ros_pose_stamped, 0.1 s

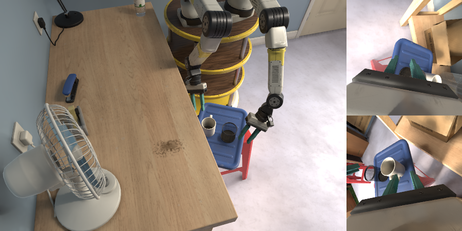R 475 -216 592, 58 -1 -82, -53 -76 -37, 40. L 731 -49 587, 16 -47 -87, -47 -81 35, 40. Camera 1325 -567 1682, -60 14 -78, 25 97 -2
right_pose: {position: {x: 0.4746, y: -0.2160, z: 0.5921}, orientation: {x: -0.895, y: 0.328, z: -0.285, w: 0.102}}
right_gripper: {position: 0.0397}
left_pose: {position: {x: 0.7311, y: -0.0491, z: 0.5869}, orientation: {x: 0.943, y: -0.216, z: 0.135, w: 0.216}}
left_gripper: {position: 0.0401}

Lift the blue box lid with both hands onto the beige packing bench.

right_pose: {position: {x: 0.4771, y: -0.2174, z: 0.5845}, orientation: {x: -0.895, y: 0.328, z: -0.285, w: 0.102}}
left_pose: {position: {x: 0.7327, y: -0.0515, z: 0.5780}, orientation: {x: 0.943, y: -0.216, z: 0.135, w: 0.216}}
